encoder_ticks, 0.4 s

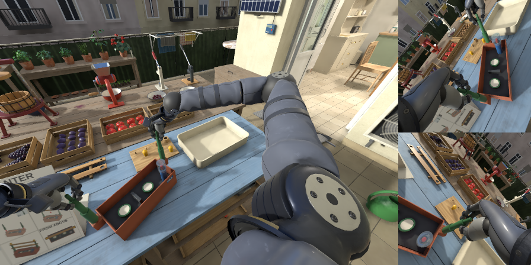R joints 105 63 -113 108 66 -51 48, 569 -288 242, 0 0 -100, 99 13 0, 6, tips 13 38 123, 24 63 125, 6 54 125, -10 42 56, -22 42 51. L joints 102 37 -109 111 73 -45 38, 515 46 244, 0 0 -100, -71 71 0, 10, tips 16 -33 124, 24 -57 125, 6 -59 125, -10 -42 56, -22 -42 51. Torso joints 761. Base. Head -46 40. Camera 108 -61 681, 53 -55 -65, -72 -69 0
3238,2766,766,3276,2804,1472,2594,6,13,38,123,24,63,125,6,54,125,-10,42,56,-22,42,51,3209,2474,813,3313,2875,1541,2482,10,16,-33,124,24,-57,125,6,-59,125,-10,-42,56,-22,-42,51,761,0,0,2048,1525,2508

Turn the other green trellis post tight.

3232,2662,763,3287,2690,1213,3071,0,18,53,118,22,56,123,6,49,122,-10,43,56,-21,41,51,3083,2479,960,3175,3216,1480,1806,0,14,-44,120,23,-51,123,6,-54,123,-11,-43,56,-22,-42,51,764,0,0,2048,1525,2508
